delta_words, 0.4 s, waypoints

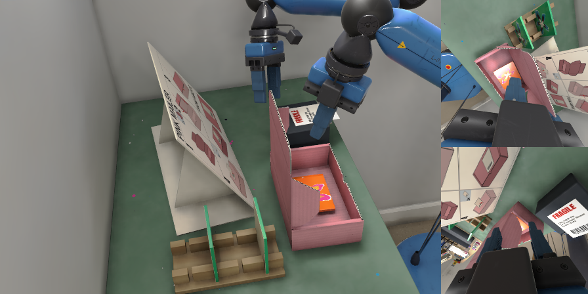R 48 630 937, -1 91 -42, 56 36 75, 53. L 124 542 684, -29 96 1, -82 -25 51, 0. Base. Camera 815, -6 64 77, 100 10 0

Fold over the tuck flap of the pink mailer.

R left 15 down 12 near 8 tipnear 3 cw 10 tipright 12 L left 19 up 11 away 18 tipaway 4 ccw 16 tipright 6 open 1 B500500500
